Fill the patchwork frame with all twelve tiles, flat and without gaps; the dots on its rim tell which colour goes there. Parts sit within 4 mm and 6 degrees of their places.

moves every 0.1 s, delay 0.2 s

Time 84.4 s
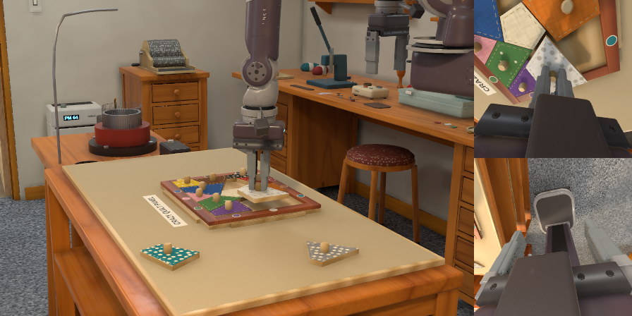C514 R590544634500600500576500565094e628431619 L513594559500600500598500482013e526469556

hold
hold
L501499500
L501501501
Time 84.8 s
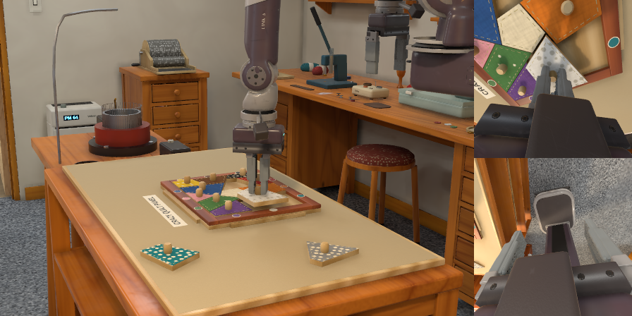C514 R590544634500600500576500565094e628431619 L514595559500600500598500482013e526469556

L501502501
L501503500
L501504500
L501504500
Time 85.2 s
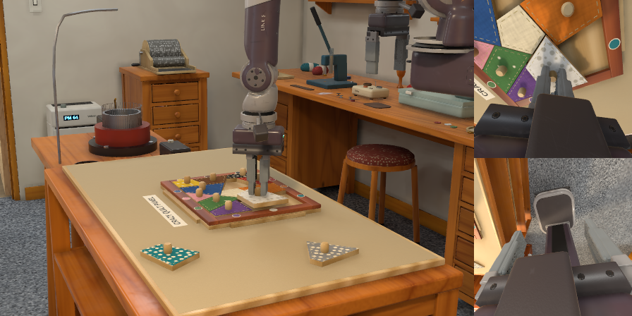C514 R590544634500600500576500565094e628431619 L514596559500600500598500482013e525470556

L501504500
L501503499
L501502499500501501500
hold
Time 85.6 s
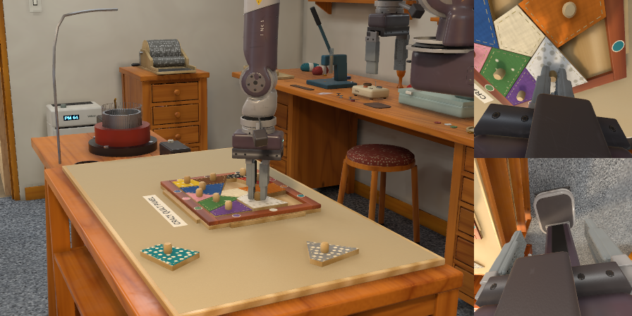C514 R590544634500600500576500565094e628431619 L513599559500600500598500482013e525472556

L501500500500500500500
hold
hold
L501499500500500500515
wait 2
